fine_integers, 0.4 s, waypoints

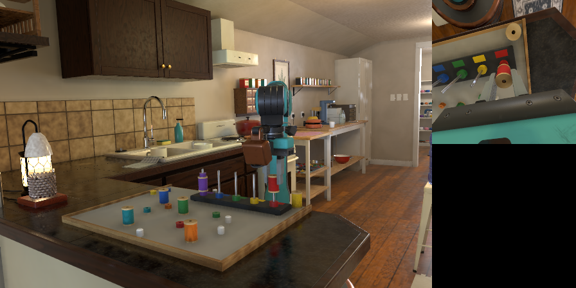R 361 376 109, 0 0 -100, -39 92 0, 30. Camera 1010 1173 337, -50 -86 -12, -86 51 -4
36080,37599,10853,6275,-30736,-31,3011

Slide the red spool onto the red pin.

36101,37592,7944,6278,-30761,-58,2035
